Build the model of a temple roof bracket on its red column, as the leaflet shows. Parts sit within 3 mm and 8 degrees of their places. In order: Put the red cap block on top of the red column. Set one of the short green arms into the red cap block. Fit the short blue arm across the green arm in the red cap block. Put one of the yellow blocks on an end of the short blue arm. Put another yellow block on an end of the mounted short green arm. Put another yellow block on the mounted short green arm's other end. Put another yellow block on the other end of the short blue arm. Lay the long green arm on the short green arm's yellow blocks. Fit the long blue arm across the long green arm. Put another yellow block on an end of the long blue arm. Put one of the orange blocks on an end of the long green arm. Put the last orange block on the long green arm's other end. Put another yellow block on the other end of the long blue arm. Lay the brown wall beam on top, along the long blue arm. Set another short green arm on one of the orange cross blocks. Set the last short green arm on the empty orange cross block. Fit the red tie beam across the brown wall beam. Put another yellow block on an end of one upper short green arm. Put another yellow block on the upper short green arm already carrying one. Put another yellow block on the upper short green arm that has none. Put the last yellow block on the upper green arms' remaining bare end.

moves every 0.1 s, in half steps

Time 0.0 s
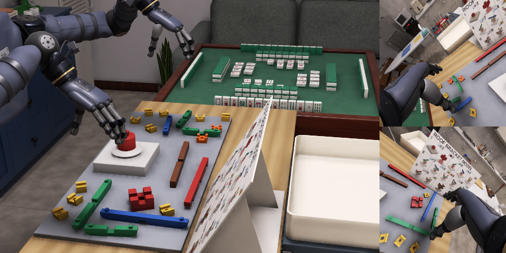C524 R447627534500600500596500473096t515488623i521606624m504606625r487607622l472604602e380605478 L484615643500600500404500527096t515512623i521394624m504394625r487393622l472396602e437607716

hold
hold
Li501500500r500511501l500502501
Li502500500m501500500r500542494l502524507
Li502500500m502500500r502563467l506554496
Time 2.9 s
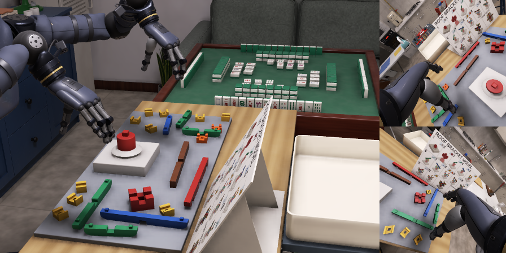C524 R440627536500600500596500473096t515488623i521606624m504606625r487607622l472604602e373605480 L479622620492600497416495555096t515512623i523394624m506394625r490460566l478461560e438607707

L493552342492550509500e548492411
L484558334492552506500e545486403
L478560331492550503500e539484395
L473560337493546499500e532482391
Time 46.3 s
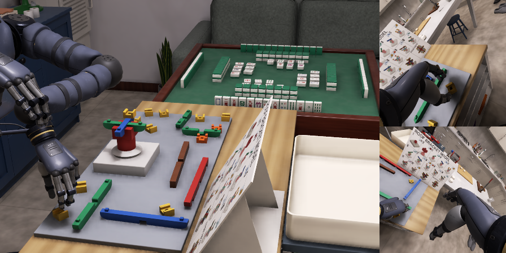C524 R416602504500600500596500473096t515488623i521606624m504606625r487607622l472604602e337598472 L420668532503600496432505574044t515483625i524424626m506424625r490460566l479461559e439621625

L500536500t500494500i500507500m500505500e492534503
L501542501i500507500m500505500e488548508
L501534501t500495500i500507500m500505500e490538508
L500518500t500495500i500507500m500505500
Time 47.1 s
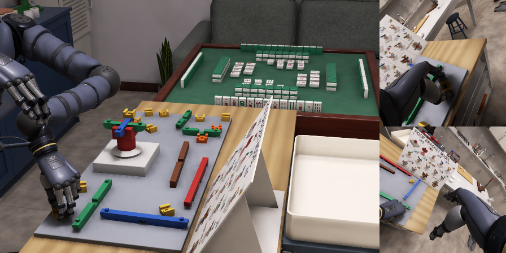C524 R415602504500600500596500473096t515488623i521606624m504606625r487607622l472604602e337598472 L420676532503600496432505574027t515477624i524436626m506434625r490460566l479461559e437629626

Lt501484497i499507498m500503498r500500497l501500497
L500498500t501486497m500504498
L500488500r500500497l501499497
L502474504500502500500r500500497
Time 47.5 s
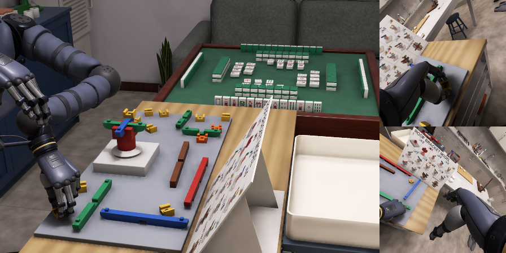C524 R416602504500600500596500473096t515488623i521606624m504606625r487607622l472604602e337598472 L420675532503600496432504574025t514475624i524435626m507433625r490460562l479460556e437629626

L507454520500508500500r500500497l500500498
L512440541500514500500r500500497l500500498
L517438561500522500500
L523442575500530500500t502487497r500499497l500499498e542460590
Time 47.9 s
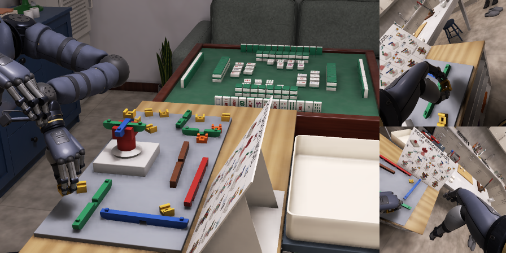C524 R415602504500600500596500473096t515488623i521606624m504606625r487607622l472604602e337598472 L423663542503600496443505582025t514475624i524435626m507433625r491460559l479460553e443624635

L527448584500532500500
L525452585501534501500
L525456588501534501500m499505499r499499499l500499499
L527458589501534501500
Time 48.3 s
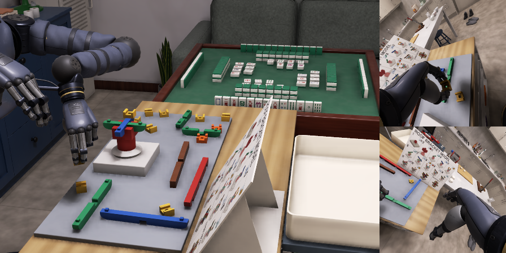C524 R416602504500600500596500473096t515488623i521606624m504606625r487607622l472604602e337598472 L429652561502600496465505593025t515475624i524435626m506433625r490459557l478459552e450617658

L527462589500536500500
L527464589500536500500r500499499
L528466591501536501500
L527468592501536501500
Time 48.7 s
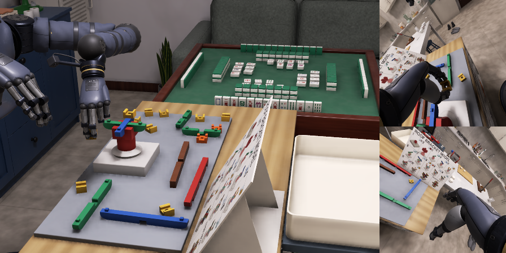C524 R416602504500600500596500473096t515488623i521606624m504606625r487607622l472604602e337598472 L435644581501600495491505599025t515475624i524435626m506433625r490458556l478458551e448612682

L528470594501536501500
L528476591501536501500e467490586
L527490587501534501500e467496572
L523502575501530501500e469504561
